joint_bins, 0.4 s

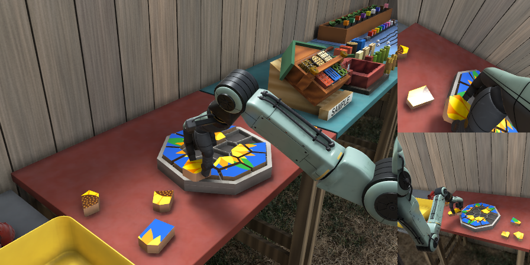R joints -10 5 114 -20 -88 30, 584 40 97, 0 1 -100, 91 -41 -1, 30, tips 19 22 149, 19 88 150, 8 54 76, -13 51 67. Torso joints 727. Base. Camera 96 667 606, 54 -70 -47, -79 -61 0

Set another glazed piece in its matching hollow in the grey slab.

159 157 86 127 140 133 32 128 128 128 128 128 128 128 128 128 128 128 128 128 128 128 128
